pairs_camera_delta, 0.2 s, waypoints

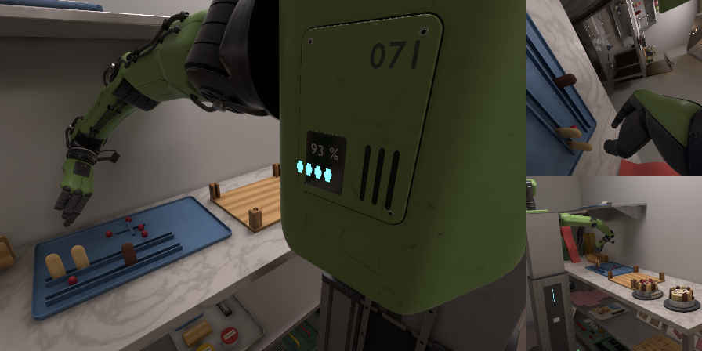R -473 102 649, -43 90 0, 61 30 -73, 13, tips 15 27 124, 15 66 125, 6 44 74, -10 40 66. Base. Camera 1323, -3 -92 -39

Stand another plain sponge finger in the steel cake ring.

position x=+0 y=+15 z=+7 rotation rx=+0.0 ry=+0.0 rz=-0.1 grip=+1 thumb thumb_x=+0 thumb_y=+0 thumb_z=+0 index index_x=+0 index_y=+0 index_z=+0 middle middle_x=+0 middle_y=-1 middle_z=-1 ring ring_x=+0 ring_y=+0 ring_z=+0
